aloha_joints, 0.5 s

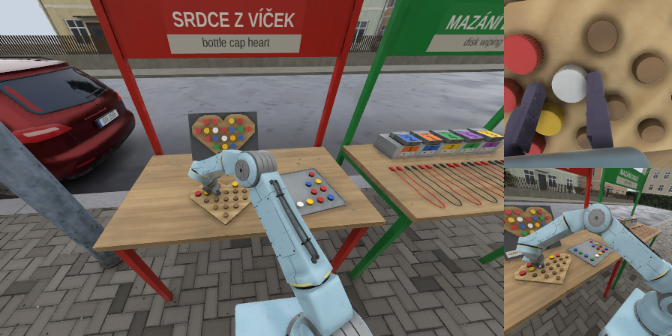R joints -19 56 26 74 -69 70 -92, 638 289 32, 24 -25 -94, -71 -70 0, 41. Torso joints 509. Base. Camera 26 176 659, 78 -8 -62, -10 -100 0
[-0.331, 0.980, 0.448, 1.293, -1.208, 1.226, -1.600, 0.58, 0.509, 0.000, 0.000, 0.000]

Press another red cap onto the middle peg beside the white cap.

[-0.258, 0.881, 0.461, 1.390, -1.177, 1.216, -1.644, 0.58, 0.509, 0.000, 0.000, 0.000]
